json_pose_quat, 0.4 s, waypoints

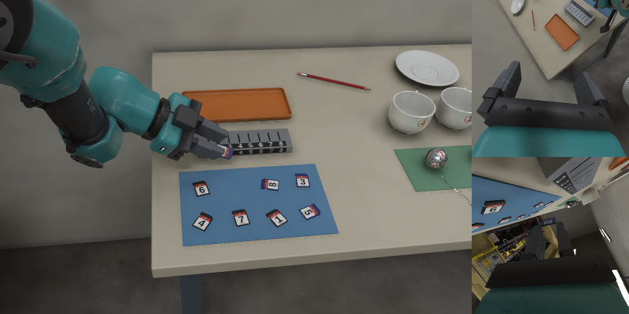R 694 -34 75, 78 -40 -48, 58 76 30, 24. L 574 311 297, 68 -44 -58, -73 -38 -57, 94. Camera 455 -522 606, 35 60 -72, 89 -45 5
{"right": {"position": [0.694, -0.034, 0.075], "rotation": [0.510, 0.346, 0.787, -0.033], "gripper": 0.024}, "left": {"position": [0.574, 0.311, 0.297], "rotation": [0.046, -0.694, 0.556, -0.456], "gripper": 0.094}}

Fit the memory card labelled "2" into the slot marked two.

{"right": {"position": [0.697, -0.022, 0.092], "rotation": [0.466, 0.545, 0.694, 0.068], "gripper": 0.015}}
